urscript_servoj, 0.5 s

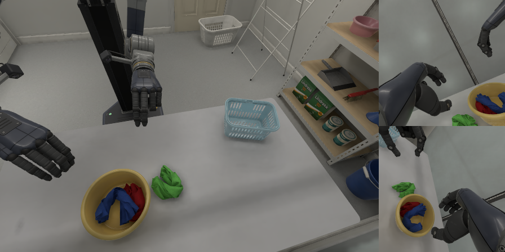R joints 15 72 -51 48 74 -59 -44, 712 -58 258, 25 9 -96, 51 83 21, 48, tips 15 16 124, 21 78 125, 4 78 125, -12 79 122, -28 81 109. L joints -39 23 40 100 1 -40 -6, 631 135 254, 66 -15 -74, -75 -8 -65, 40, tips 15 -19 125, 24 -74 125, 7 -75 125, -10 -40 66, -21 -39 60. Torso joints 591. Camera 934 175 633, -54 18 -82, 25 97 5
servoj([0.2639, 1.2510, -0.8894, 0.8351, 1.2850, -1.0276, -0.7626]) # right
rq_move(129) # right
set_thumb([0.015, 0.016, 0.124]) # right
set_index([0.021, 0.078, 0.125]) # right
set_middle([0.004, 0.078, 0.125]) # right
set_ring([-0.012, 0.079, 0.122]) # right
set_little([-0.028, 0.081, 0.109]) # right
servoj([-0.6729, 0.3977, 0.7009, 1.7486, 0.0191, -0.6951, -0.1050]) # left
rq_move(148) # left
set_thumb([0.015, -0.019, 0.125]) # left
set_index([0.024, -0.074, 0.125]) # left
set_middle([0.007, -0.075, 0.125]) # left
set_ring([-0.010, -0.040, 0.066]) # left
set_little([-0.021, -0.039, 0.060]) # left
set_torso([0.591])

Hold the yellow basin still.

servoj([0.2482, 1.2395, -0.8520, 0.7604, 1.3588, -1.0409, -0.9616]) # right
rq_move(128) # right
set_thumb([0.015, 0.015, 0.124]) # right
set_middle([0.004, 0.079, 0.125]) # right
set_little([-0.027, 0.081, 0.109]) # right
servoj([-0.5352, 0.8597, 0.6376, 1.3451, -0.1292, -1.0524, -0.0997]) # left
set_thumb([0.015, -0.020, 0.124]) # left
set_index([0.023, -0.074, 0.125]) # left
